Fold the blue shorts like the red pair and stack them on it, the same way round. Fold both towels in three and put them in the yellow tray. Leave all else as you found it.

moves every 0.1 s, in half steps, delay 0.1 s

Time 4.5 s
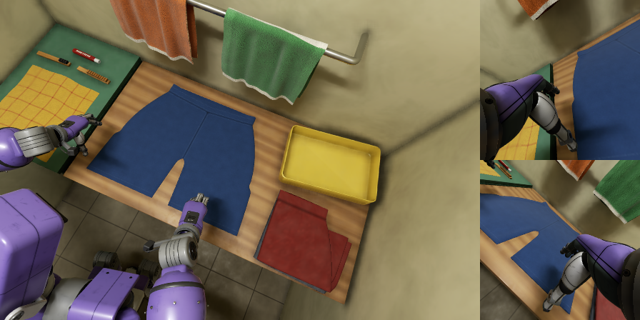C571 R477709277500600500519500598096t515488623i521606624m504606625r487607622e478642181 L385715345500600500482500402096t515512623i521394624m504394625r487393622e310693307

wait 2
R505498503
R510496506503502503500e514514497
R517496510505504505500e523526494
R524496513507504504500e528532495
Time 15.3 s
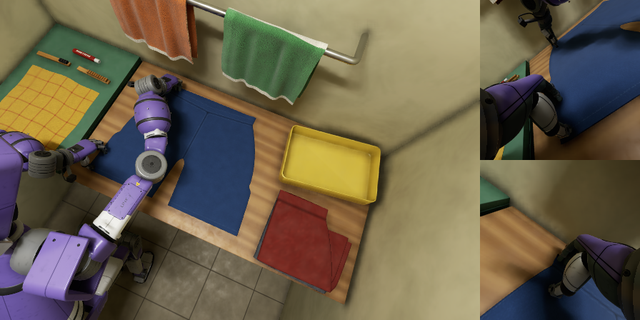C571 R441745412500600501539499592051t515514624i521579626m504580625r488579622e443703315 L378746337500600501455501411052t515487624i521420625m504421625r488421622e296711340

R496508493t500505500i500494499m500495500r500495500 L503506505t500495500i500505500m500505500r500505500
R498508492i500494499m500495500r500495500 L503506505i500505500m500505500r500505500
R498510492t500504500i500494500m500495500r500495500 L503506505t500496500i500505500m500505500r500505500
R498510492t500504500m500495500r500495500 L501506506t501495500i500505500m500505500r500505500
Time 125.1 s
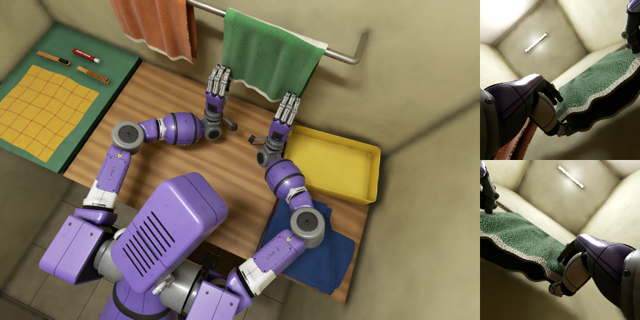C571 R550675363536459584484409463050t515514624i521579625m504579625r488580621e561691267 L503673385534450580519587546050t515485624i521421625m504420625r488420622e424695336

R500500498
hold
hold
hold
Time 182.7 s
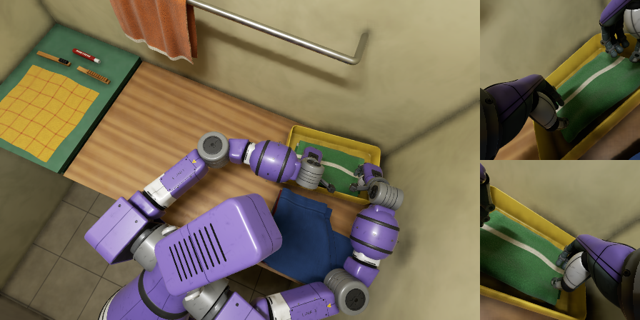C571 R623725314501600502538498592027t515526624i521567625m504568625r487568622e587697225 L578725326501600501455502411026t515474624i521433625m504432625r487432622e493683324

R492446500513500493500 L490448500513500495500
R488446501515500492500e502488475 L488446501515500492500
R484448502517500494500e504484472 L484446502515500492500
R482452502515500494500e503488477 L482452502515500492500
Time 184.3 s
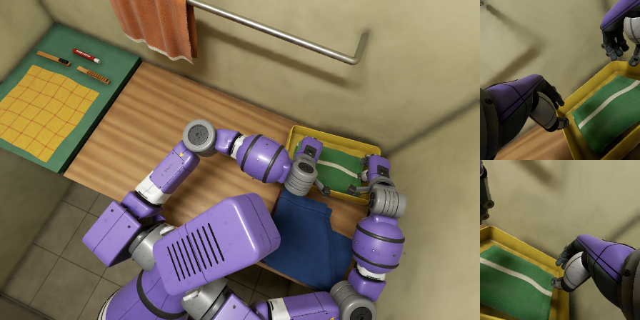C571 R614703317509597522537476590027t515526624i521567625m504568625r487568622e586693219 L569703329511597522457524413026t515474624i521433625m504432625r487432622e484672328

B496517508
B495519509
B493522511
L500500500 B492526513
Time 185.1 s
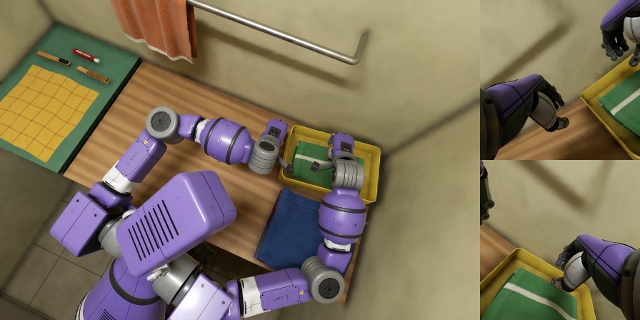C571 R583703339508597522530476592027t515526624i521567625m504568625r487568622e565693237 L537703347510597522464524410026t515474624i521433625m504432625r487432622e455672338

B489535518
B489537518
B489537518
B489538519
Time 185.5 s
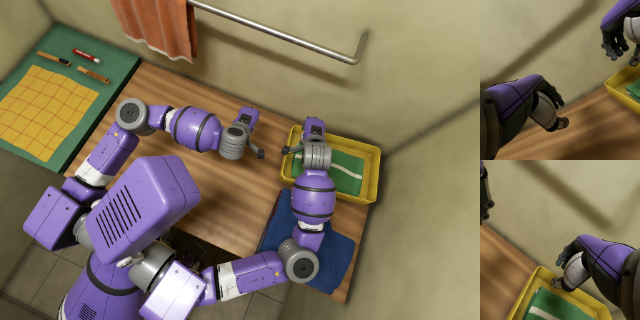C571 R563703351507597523525476594027t515526624i521567625m504568625r487568622e548693249 L517703356508597523469524408026t515474624i521433625m504432625r487432622e433672344

B489538519
B489538519
B489537518
B490535518
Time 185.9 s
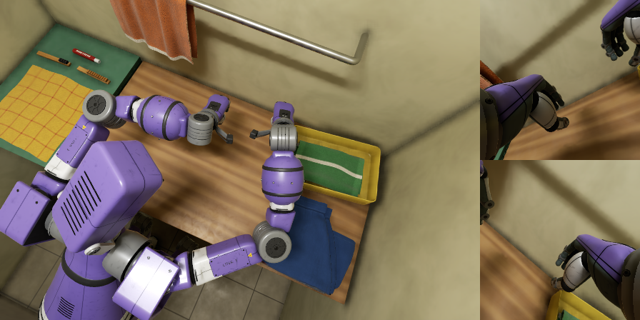C571 R539703364505597523520476595027t515526624i521567625m504568625r487568622e531693262 L493703366507597523474524407026t515474624i521433625m504432625r487432622e410672350

B490534517
B490533516
B491531515
B492528514
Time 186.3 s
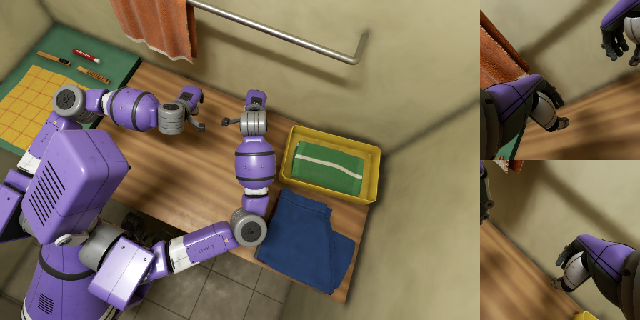C571 R518703373504597523515476596027t515526624i521567625m504568625r487568622e515693271 L472703374506597524479524405026t515474624i521433625m504432625r487432622e390672353

B493526513
B493523512
B494520510
B495517508
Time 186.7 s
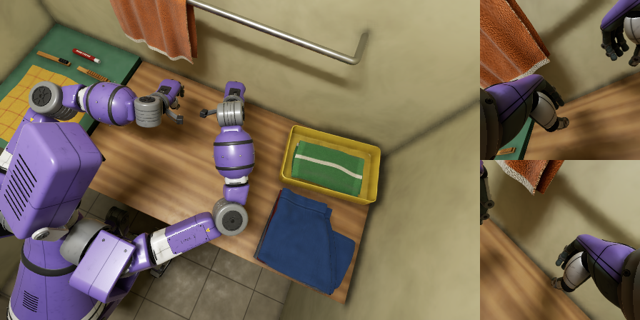C571 R503703380503597523511476596027t515526624i521567625m504568625r487568622e503693277 L456703379505597524482524405026t515474624i521433625m504432625r487432622e375672355

B496513506
B498509505
B499505503
hold
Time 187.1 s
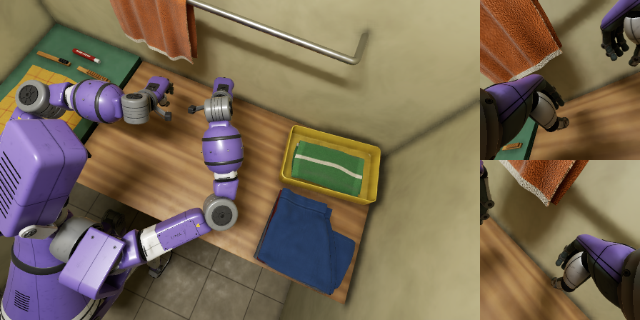C571 R496703382503597524510476597027t515526624i521567625m504568625r487568622e498693280 L450703381505597524484524404026t515474624i521433625m504432625r487432622e369672355

hold
hold
hold
hold
R489494498506502499500t500494500i500507500m500506500r500507500 L489494505506502499500t500506500i500494500m500494500r500494500
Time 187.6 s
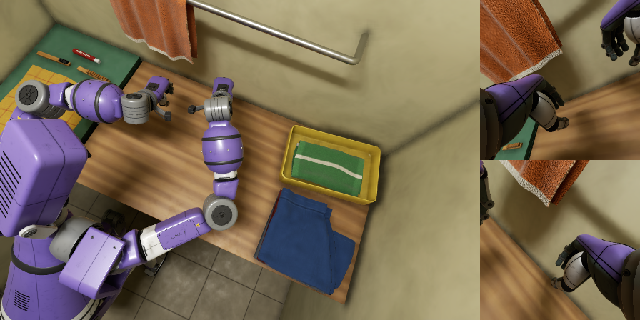C571 R497703382503597524510476597027t515526624i521567625m504568625r487568622e498693280 L450703380505597524484524404026t515474624i521433625m504432625r487432622e369672355

R477488497512504497500t500488500i500512500m500512500r500512500 L478488510512504497500t500511500i500488500m500489500r500489500
R468484497517506496500 L468484514515504494500t500511500m500490500r500489500
R465482498519508495500 L463482519519506493500m500494500
R462482497519508495500 L462482520521506495500
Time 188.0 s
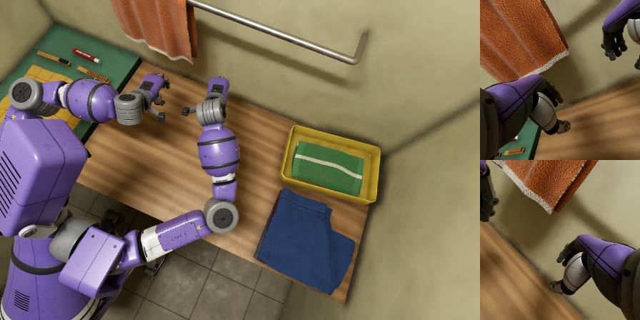C571 R491700382506594533513466593048t515515624i521579625m504579625r487579622e499695277 L445700383508594533482534408048t515484624i521422625m504422625r487422622e360672358

R458480498523508492500 L458480521523506494500
R456478496525508492500 L456478521523506492500e439494513
R454478497525510494500 L452476524525508492500e432492510
R452478497525510494500 L452476524525508492500e434496508
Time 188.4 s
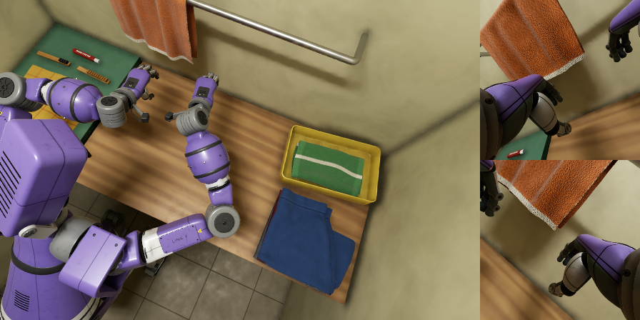C571 R482695382514586549517449584050t515514624i521579625m504580625r487579622e500697275 L435695388515586549479551417050t515486624i521421625m504421625r487420622e347670361

R450478498525510494500 L452478524525508492500
R452476497525510494500 L450478524527508493500
R452478499525508494500 L453478526525506494500
R454478499525508492500e489510523 L457478525523506492500
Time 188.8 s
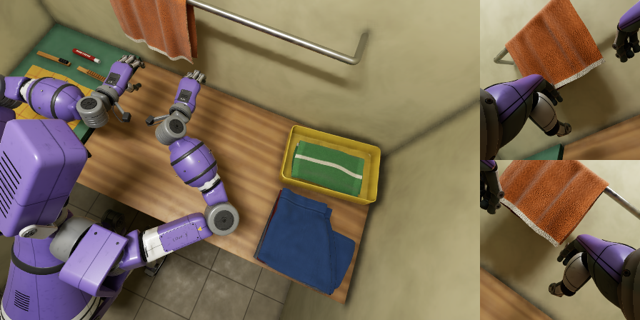C571 R472689382522574564520433571050t515514624i521579625m504580625r487579622e498701278 L425689394523573564478568430050t515486624i521421625m504421625r487420622e332672362

R456480498525510492500e490508525 L456480523523506492500
R461480499523508494500e486512528 L458482521521506493500
R463482499519508495500e485514530 L462484520519506495500
R469484499517506496500 L469486518517506496500
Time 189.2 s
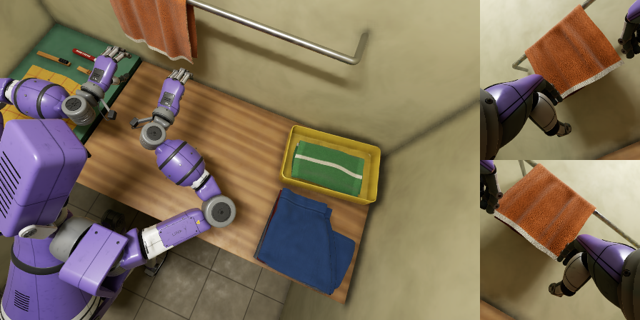C571 R463684382529560574521420556050t515514624i521579625m504580625r487579622e495703284 L416684399530560574479580444050t515486624i521421625m504421625r487420622e319675361

R475490500514506497500 L475490514513504495500
R485496499508504498500 L485494508509502496500
hold
R500500500
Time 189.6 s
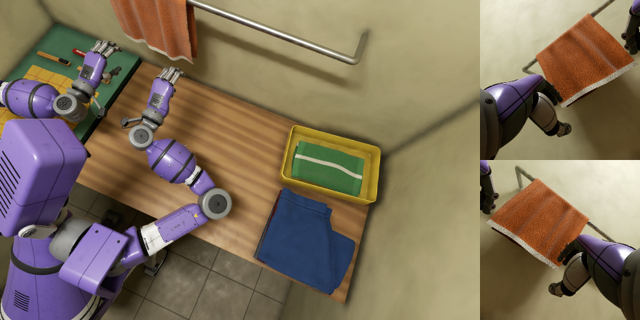C571 R458682382533553578521415549050t515514624i521579625m504580625r487579622e493704287 L411682402534553578479585452050t515486624i521421625m504421625r487420622e314677360

hold
hold
Re507472494
Re513446487
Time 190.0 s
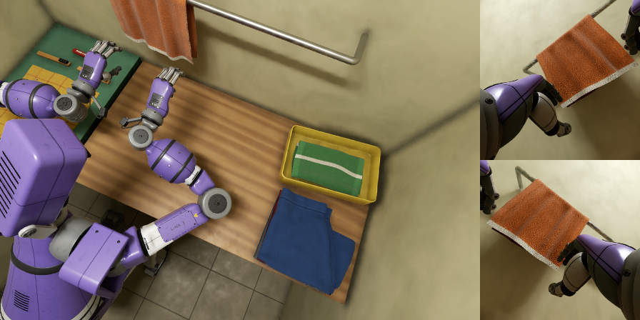C571 R458682382533553578521415549050t515514624i521579625m504580625r487579622e494702287 L411682402533553578480585452050t515486624i521421625m504421625r487420622e314677360

Re513440485 L500498500
Re509438486
Re503442489
Re503442487
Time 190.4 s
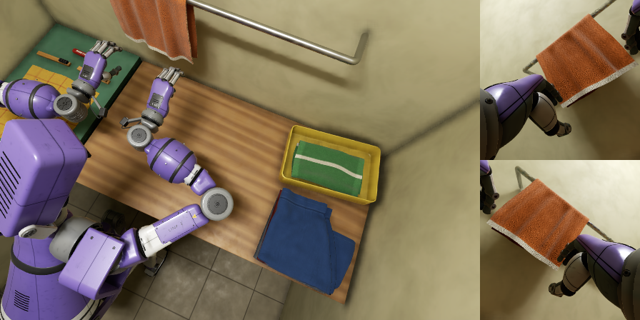C571 R458682382533553578521415548050t515514624i521579625m504580625r487579622e496689284 L411682402533553578480585452050t515486624i521421625m504421625r487420622e314677360

Re498442490
Re495444489
R500500500e496462493
Re497482497 Le500492498
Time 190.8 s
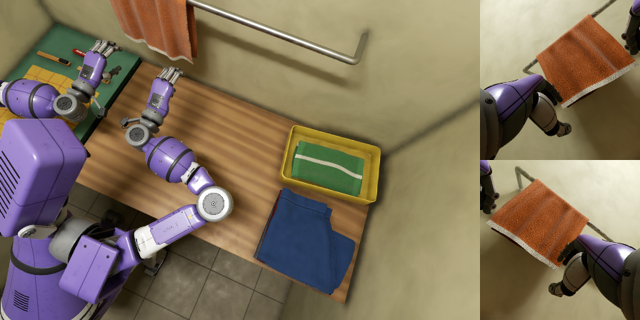C571 R459682382533553578521415548050t515514624i521579625m504580625r487579622e495678282 L411682402534553578480585452050t515486624i521421625m504421625r487420622e314677360

hold
hold
hold
R500500502505500497500 L500500502506500499500
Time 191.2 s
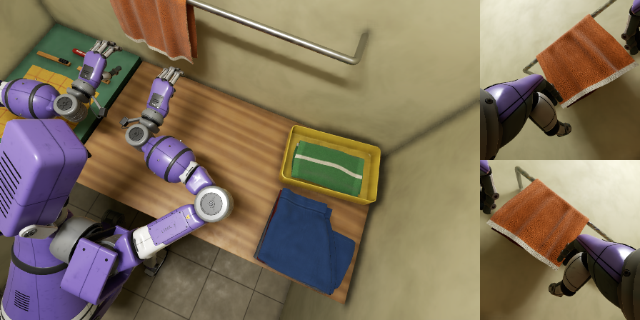C571 R459682382533553578521415549050t515514624i521579625m504580625r487579622e495677282 L411682402533553578480585452050t515486624i521421625m504421625r487420622e314676360

R502500501511500493500 L500500502511500495500
R500502502517500492500 L500502502517500492500
R501504504520500491500 L500504502518500491500
R503504505522500490500 L503504503522500490500
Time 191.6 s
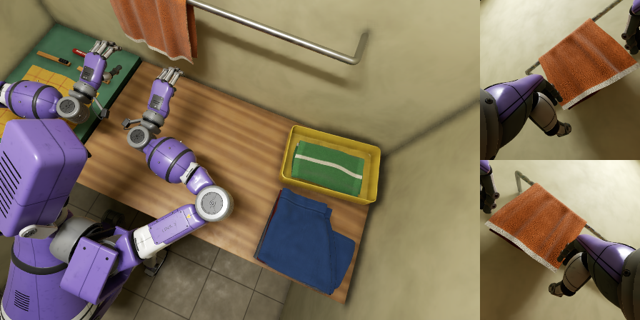C571 R459682382535544583517410540050t515514624i521579625m504580625r487579622e495681283 L411682402535543583483590460050t515486624i521421625m504421625r487420622e315679361

R503502505522500490500 L503502505524500490500
R503502503524500490500e498518509 L503502505524500490500
R503502503526500488500 L501502504524500490500
R503502505526500488500 L503502503524500488500
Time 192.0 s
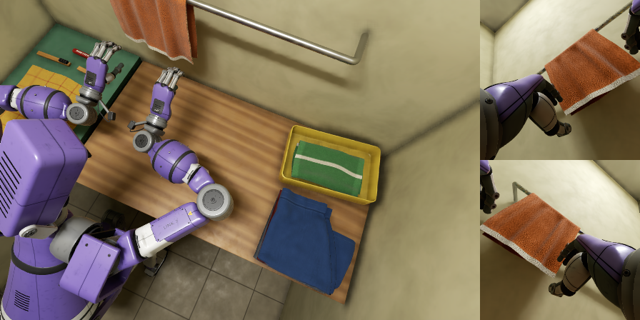C571 R460681383538525589510403523050t515514624i521579625m504580625r487580622e495686285 L412681404538525589490597477050t515486624i521421625m504421625r487420622e316685362

R501502506524500490500 L503504505524500488500e512516505
R501504504522500490500 L503504503522500490500
R501504504520500491500 L501502504520500491500
R501502504517500492500 L503502503517500492500
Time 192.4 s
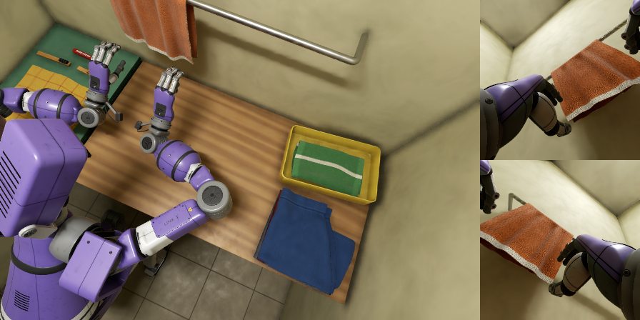C571 R460681384539504592501400504050t515514624i521579625m504580625r487580622e494691287 L413681405539504592499600496050t515486624i521421625m504421625r487420622e319689363

R503502503513500495500 L501502504515500494500
R502500501507500496500
hold
hold
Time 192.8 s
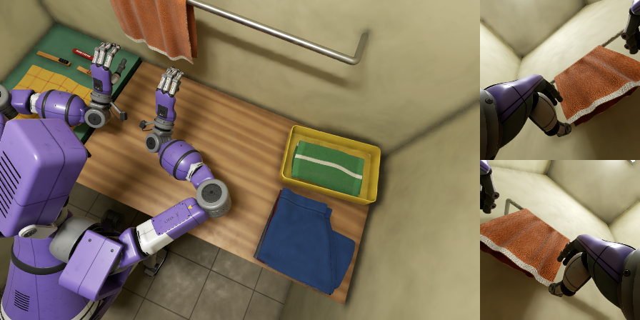C571 R460681385539497592498400497050t515514624i521579625m504580625r487580622e494692288 L413681405539497592501600503050t515486624i521421625m504421625r487420622e320691363

hold
R501502504508500498500 L503502503507500496500
R504502507515500494500 L504504507513500493500
R504506509519500493500e488510519 L504506509518500491500
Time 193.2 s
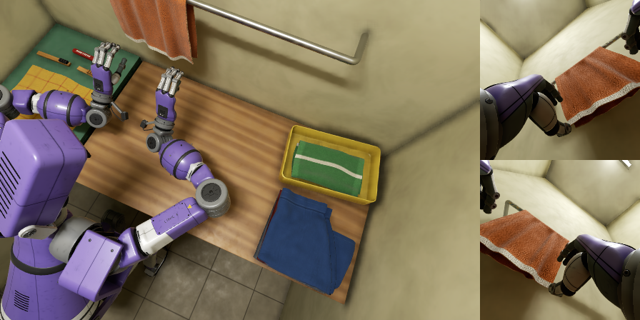C571 R461681386539491592496400492050t515514624i521579625m504580625r487580622e493694290 L413681406539492592504600508050t515486624i521421625m504421625r487420622e322692364

R504506509520500491500 L504504509522500490500
R503506512522500490500 L505506511524500490500
R505506511524500490500 L507508511524500490500e534514504
R505506511524500490500 L505506511524500490500
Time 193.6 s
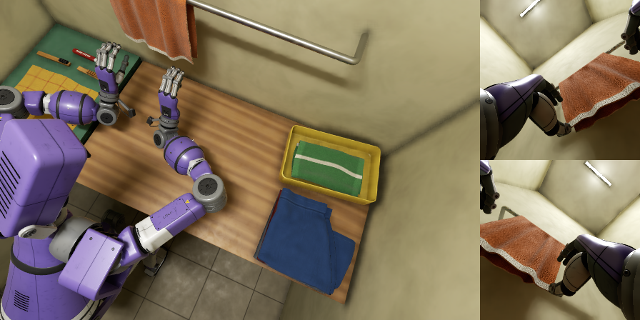C571 R461682388538473588489404475050t515514624i521579625m504580625r487580622e490697294 L414682408538472588511596525050t515486624i521421625m504421625r487420622e328696365

R505504511524498490500 L504504509522500490500
R504504509520498491500 L504506509518500491500
R504504507515500494500 L504502507515500492500
hold
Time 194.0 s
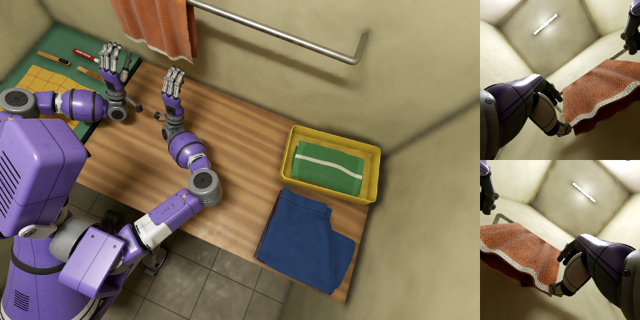C571 R462682390535457583484410460050t515514624i521579625m504580625r487580622e486701299 L415682410536457583517590540050t515486624i521421625m504421625r487420622e333699365

R500500500502500500500 L500500500
L500500500
hold
R500500502 L500500502
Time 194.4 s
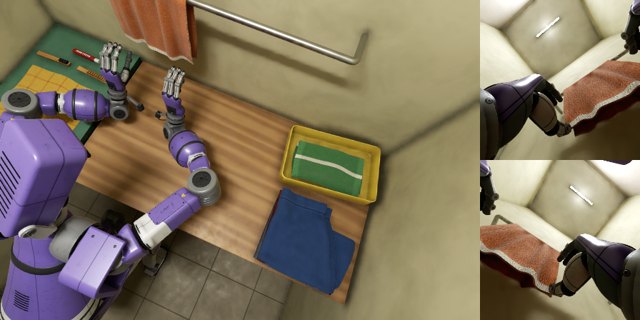C571 R462682390535456583483410459050t515514624i521579625m504580625r487580622e486701299 L415682410535457583517590540050t515486624i521421625m504421625r487420622e334700365

R505500511 L504500509502500500500
R509500520 L511498518
R510500524e487496515 L513500521
R510500524 L513500519
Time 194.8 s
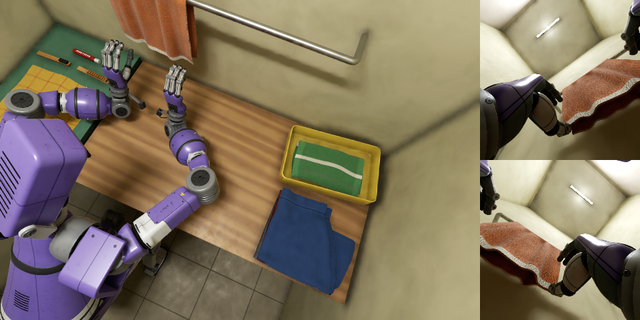C571 R464682393535456583483410459050t515514624i521579625m504580625r487579622e484701301 L417682413535456582517590541050t515486624i521421625m504421625r487420622e337700365

R508500523 L511498518
R509502520498502500500 L509498518
R509500518 L508498517
R506498517 L508496517
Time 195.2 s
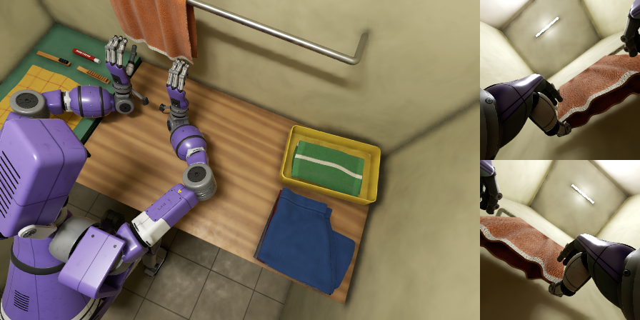C571 R466682398536456583483410460050t515514624i521579625m504580625r487580622e481702304 L419681417535456582517590541050t515486624i521421625m504421625r487420622e340701365

R508498517 L508496517
R508496517 L508494517
R506494515 L508492515e510492500
R505490511 L505490511e511490502
